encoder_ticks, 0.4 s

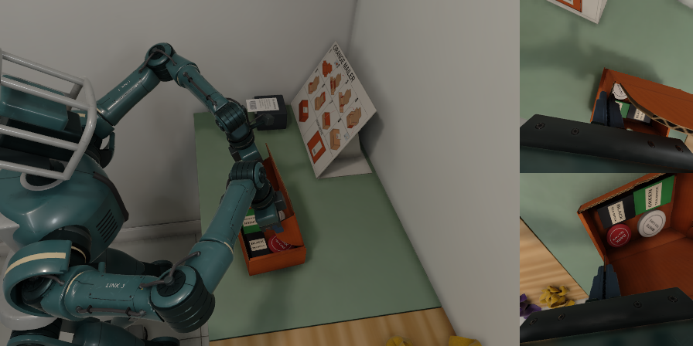R joints 115 29 -103 95 -86 79 69, 529 -103 168, 35 0 -94, 6 100 3, 2. L joints 119 28 -107 97 96 -78 74, 521 102 169, 35 2 -94, 12 -99 2, 2. Torso joints 255. Base. Camera 360 -712 991, 14 69 -71, 98 -19 1
3362,2380,874,3133,1066,2944,2835,2,3401,2368,833,3149,3135,1163,2885,2,255,0,0,2048

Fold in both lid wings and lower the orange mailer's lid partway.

3381,2428,822,3311,888,2862,2997,1,3418,2387,789,3308,2962,1217,3092,1,255,0,0,2048
